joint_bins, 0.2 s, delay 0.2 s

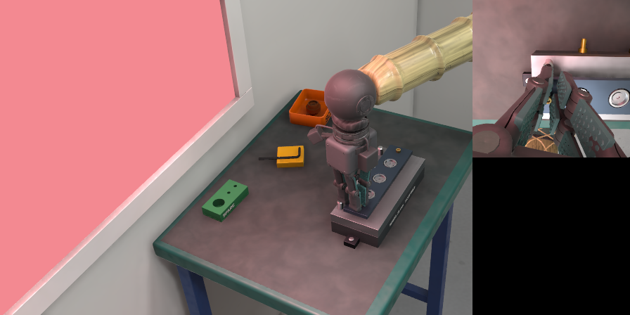R joints 110 20 84 97 109 89 -100, 697 89 889, 0 0 -100, -8 -100 0, 8. Torso joints 402. Camera 120 808 1746, 61 -48 -62, -69 -71 -13

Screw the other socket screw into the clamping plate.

135 129 120 131 133 122 206 0 128
